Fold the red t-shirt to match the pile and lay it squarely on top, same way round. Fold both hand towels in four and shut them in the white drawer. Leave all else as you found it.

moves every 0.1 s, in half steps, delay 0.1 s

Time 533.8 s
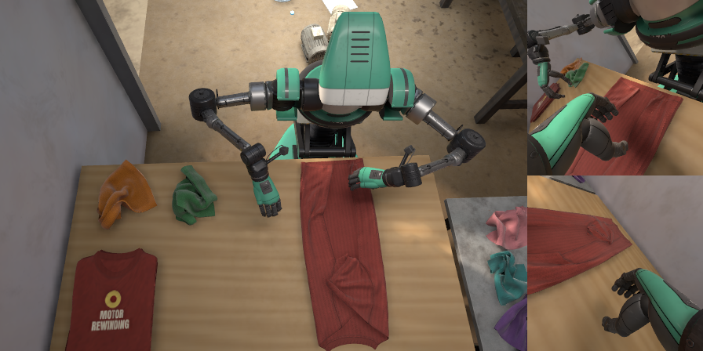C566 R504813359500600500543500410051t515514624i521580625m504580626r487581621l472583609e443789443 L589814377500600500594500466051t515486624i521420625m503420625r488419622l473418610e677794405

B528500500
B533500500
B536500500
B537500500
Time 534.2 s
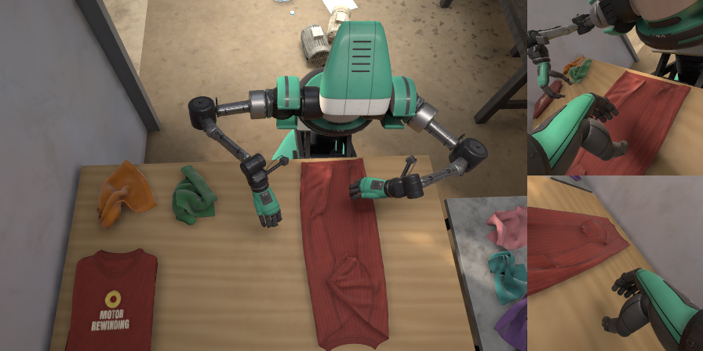C566 R504813347500600500543500410051t515514624i521580625m504580626r487581621l472583609e443789430 L589814365500600501594500466051t515486624i521420625m503420625r488419622l473418610e677794392

B535500500
B532500500
B526500500
B519500500
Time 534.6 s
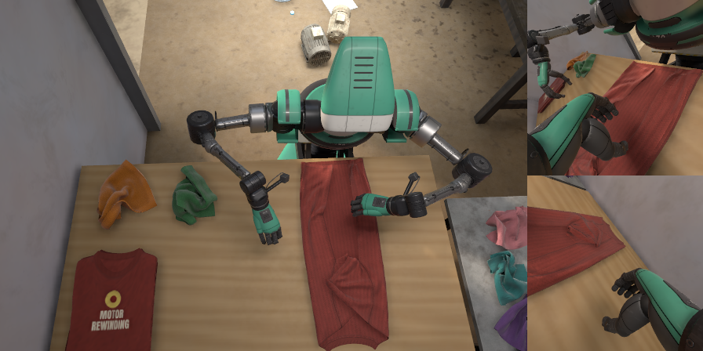C566 R504813331500600500543500410051t515514624i521580625m504580626r487581621l472583609e443789417 L589814349500600501594500466051t515486624i521420625m503420625r488419622l473418610e677794379

B510500500
hold
hold
hold
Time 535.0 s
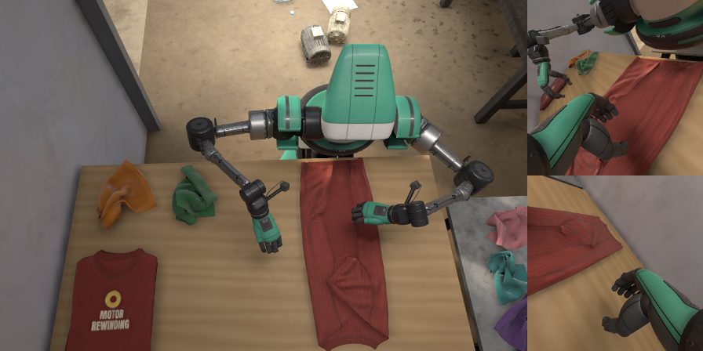C566 R504813329500600500543500410051t515514624i521580625m504580626r487581621l472583609e443789415 L589814347500600501594500466051t515486624i521420625m503420625r488419622l473418610e677794377

hold
hold
hold
hold
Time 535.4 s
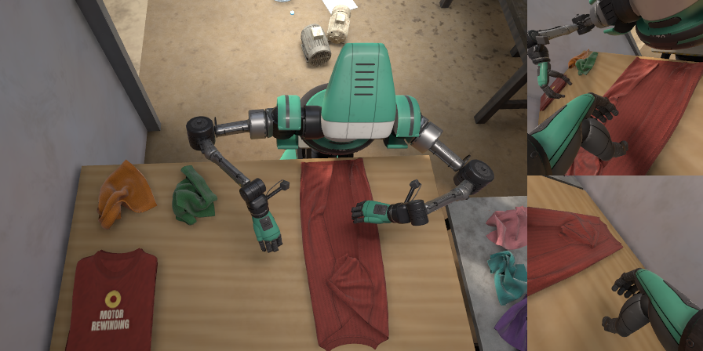C566 R504813329500600500543500410051t515514624i521580625m504580626r487581621l472583609e443789415 L589814347500600501594500466051t515486624i521420625m503420625r488419622l473418610e677794377

hold
R512500490t500499500i500501500 L504500486500492500500t500501500i500499500m501499500l500499500
R528502476m500501500r500501500l500501500 L510500466500484500500t500502500r500499500
R546504460500498500500 L516502444500472500500m500499500l500499500
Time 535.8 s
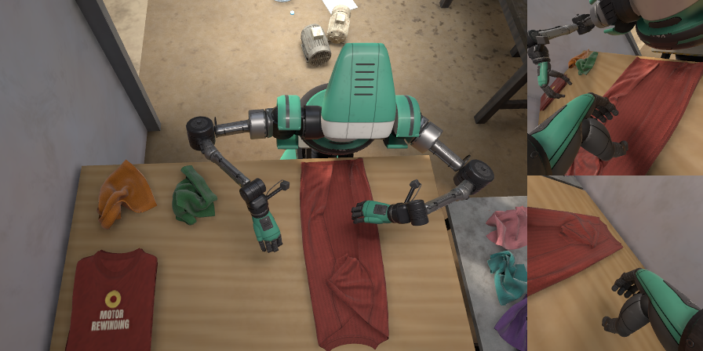C566 R505813328500600500543500410052t515513624i521580625m504580626r487581621l472583609e444788412 L589814346500600501595500469052t515486624i521420625m504420625r488419622l473417610e677794377

R556504450500496500500t500499500i500501500l500501500 L520504430500464500500i500499500m500499500r500499500l500499500
R560504444 L522504424500460500500
R560504444t500499500i500501500m500501500r500501500l500501500 L520504424498460500500t500501500i500499500m500499500r500499500l500499500
R558506444498498500500 L518504426498460500500m500499500e500492500
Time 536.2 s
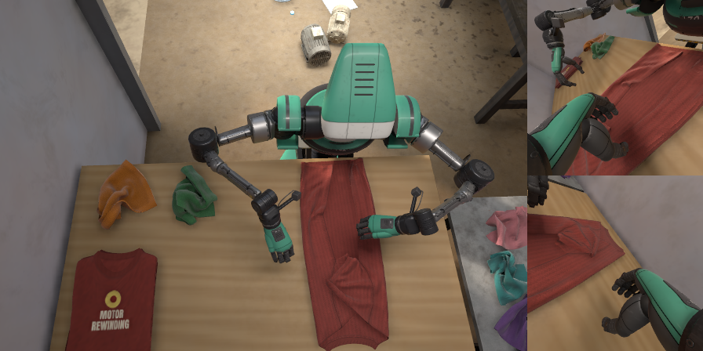C566 R516814318500600501544501410054t515512624i521581625m504581626r487582621l472584609e449786397 L593815332500600501600500493054t515488624i521419625m504419625r488418622l472416609e677795377

R554506446498496500500t500499500i500501500m500501500 L518504428498460500500i500499500m500499500r500499500e498490498
R552508446 L518506430498460500500e496492496
R548508446500496500500i500501500m500501500r500501500l500501500 L514508432498460500500m500499500r500499500l500499500e494496494
R546508446 L512508432498460500500e492496492
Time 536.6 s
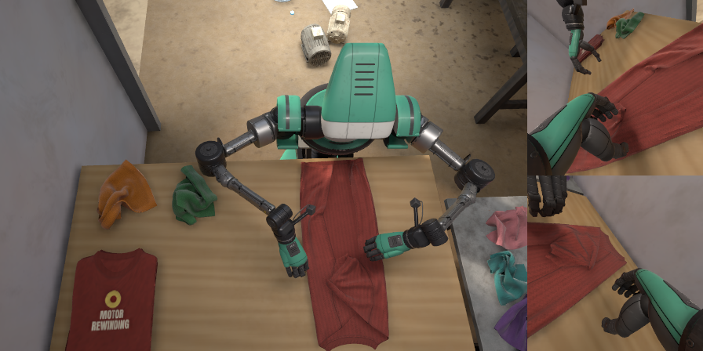C566 R527816307500600500546500411055t514512624i521582625m504582625r487582621l472585609e457786384 L597816318500600501598500520055t515488624i521418625m504418625r487418622l472415609e676793376

R542508446498498500500 L510508434498460500500e488494488
R538510448498498500500 L508508436500460500500
R534510448498496500500e540494462 L506508436498460500500
R534510444498498500500 L504510430498460498500
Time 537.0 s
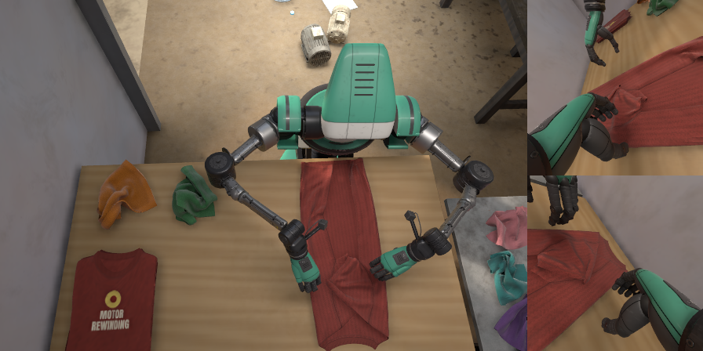C566 R536818295500600501548501412056t514512624i521582625m504583625r487583621l472586609e466785375 L599818303500600501587500549056t515488624i521418625m504417625r487417622l472414609e674792374

R534512436496500502500 L502512424496460496500t500501500
R536520426496502506500 L500520414494462494500
R538526416494502508500 L498526404492462494500
R538528412494504510500 L496530400492462492500
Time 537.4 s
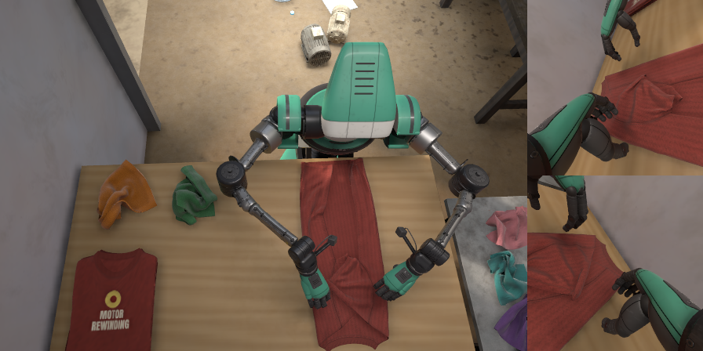C566 R542821283497600499548501412056t515512624i521582625m504583625r487583621l472586609e479785366 L600821288503600499573499568056t515489624i521418625m504417625r487417622l472414609e666791368

R534530412494504510500 L496532404492460492500e436492462
R528532414492504508500e592504462 L494534408492460492500e432492464
R524536418492504508500 L492538414492462492500
R516528432492504508500 L490532432492470492500
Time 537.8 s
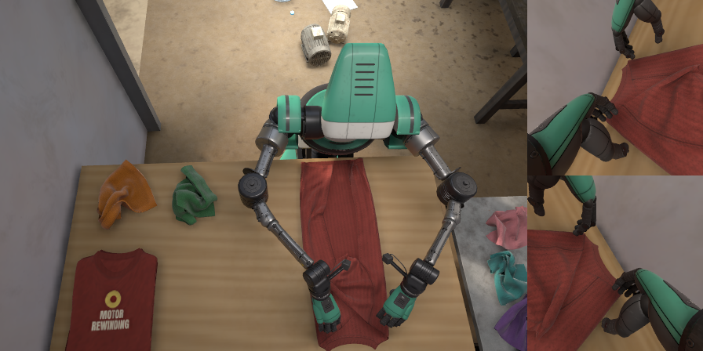C566 R549829264490599496546501411056t515512624i521582625m504583625r487583621l472586609e497787358 L600829267509599496549499587056t515489624i521418625m504417625r487417622l472414609e652790361

R508522450 L492524452494478494500
R502510472496502502500 L496512476496488496500
hold
hold
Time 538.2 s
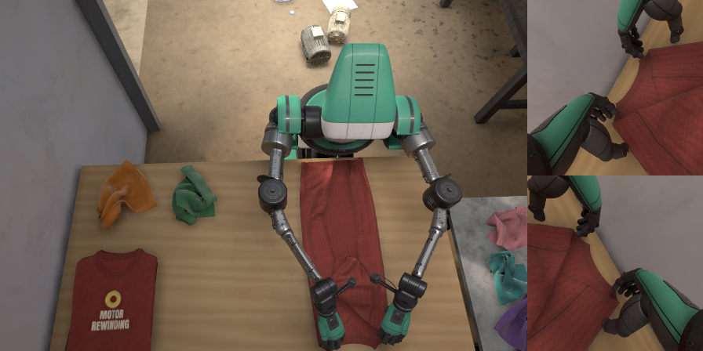C566 R550833257488599494545500411056t515512624i521582625m504583625r487583621l472586609e507788356 L599832261513599495540499592057t515489624i521418625m504417625r487417622l472414609e644791358

hold
L500500500
hold
hold
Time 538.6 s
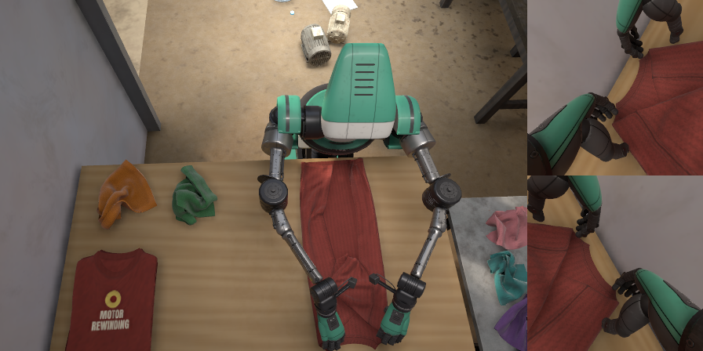C566 R550833257488599494544500410056t515512624i521582625m504583625r487583621l472586609e507788356 L599833261513599495540500592057t515489624i521418625m504417625r487417622l472414609e645791359

R500502500 L498502500
R500508500 L498508500
R500514500 L498516500500498500500
R500518500 L500520498
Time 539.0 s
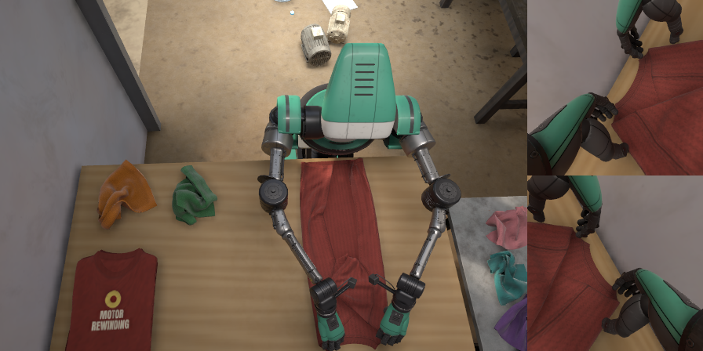C566 R550834257488599494544500410056t515512624i521582625m504583625r487583621l472586609e507789356 L599834260513599495540500592057t515489624i521418625m504417625r487417622l472414609e644792358

R500520498 L500522498
R500522498 L498522498
R502518498 L498518500
R502512500 L498512500
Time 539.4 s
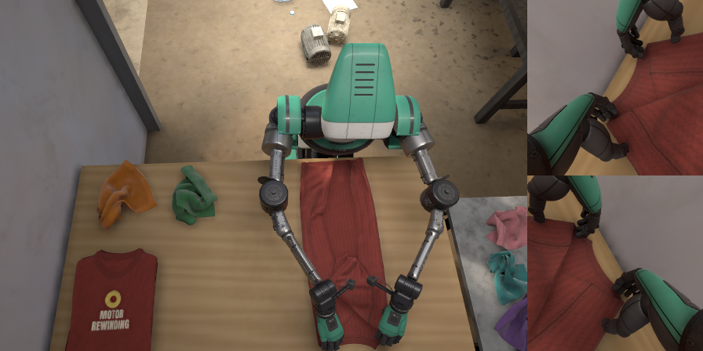C566 R550838256488599494544500410056t515512624i521582625m504583625r487583621l472586609e507791356 L599839260513599495540500592057t515489624i521418625m504417625r487417622l472414609e644794358

hold
hold
R498500500
L500500500
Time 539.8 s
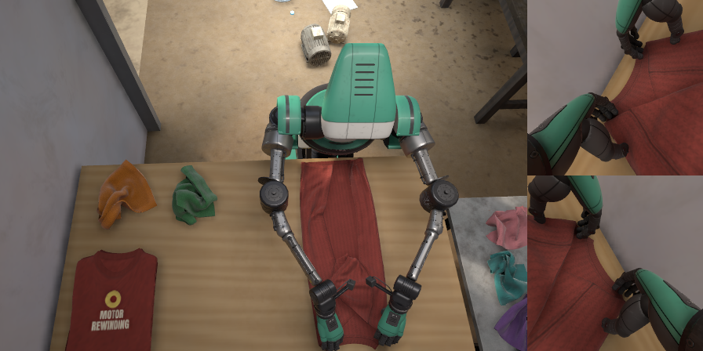C566 R550839256488599494545500410056t515512624i521582625m504583625r487583621l472586609e507791356 L599839260513599495540500592057t515489624i521418625m504417625r487417622l472414609e644794358

hold
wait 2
R500502502 L500502500t501500500
R500504500 L502506500
R498508500 L502508500
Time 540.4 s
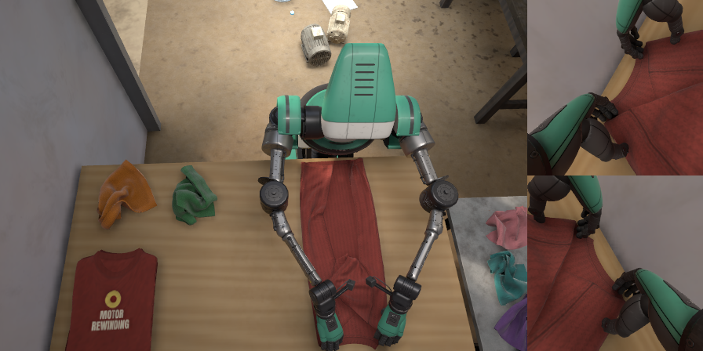C566 R550840256488599494544500410056t515512624i521582625m504583625r487583621l472586609e507792356 L599840260513599495540500592057t515490624i521418625m504417625r487417622l472414609e643794358

R500508500 L502508500t501499500
R500508500 L502510500
R500508498 L502510500500500500500i499499500
R498510498t501499500
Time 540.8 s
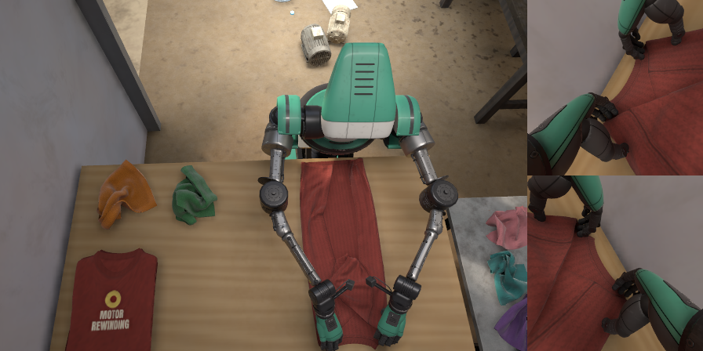C566 R550841257488599494544500410056t514512624i521582625m504583625r487583621l472586609e507793356 L599840260513599494540500592057t515490624i521418625m504417625r487417622l472414609e644795358

R498510498
hold
hold
L502510498
